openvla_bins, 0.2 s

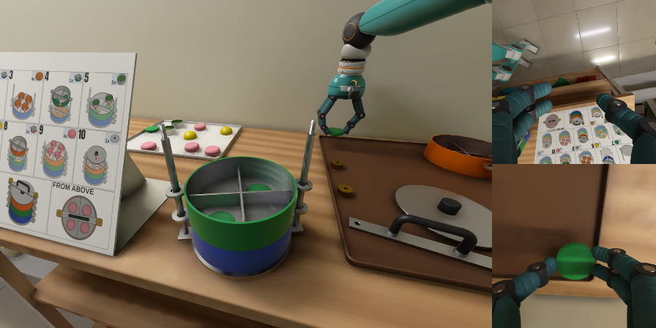R 264 -104 577, 2 85 53, -99 -5 12, 38, tips 0 -28 145, 12 27 146, -12 28 147. L -469 -76 -45, 0 86 50, -88 -24 41, 51, tips 0 35 146, 12 -34 147, -12 -34 146. Base. Head -30 30. Camera 261, 0 -87 -50

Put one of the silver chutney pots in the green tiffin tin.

96 125 115 125 118 122 47 128 128 128 128 128 128 128 128 128 128 128 128 128 128 128 105 128 128 128 128 128 128 128 128 128 128 128 128 128 128
